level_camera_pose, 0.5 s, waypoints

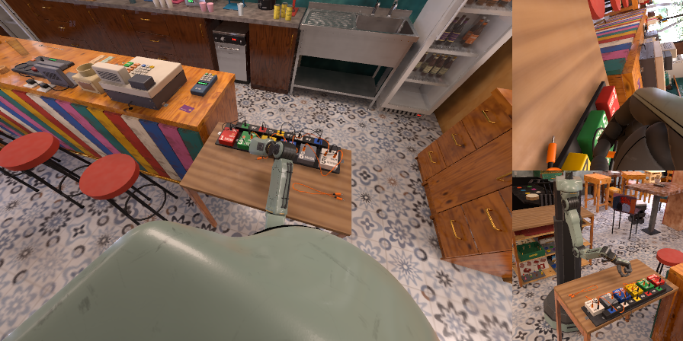R 29 683 575, 19 77 61, -95 0 30, 0, tips 22 49 128, 25 65 130, 8 52 82, -13 50 73. Base. Head 38 57. Camera 772, 0 83 55, 100 0 0
R507671394519577561405500530000t500500500i500500500m500500500r500500500 B500500500 E500500

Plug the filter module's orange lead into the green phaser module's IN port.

R499684397543571556421500561017t500483500i498516500m499500507r500498506 E499500
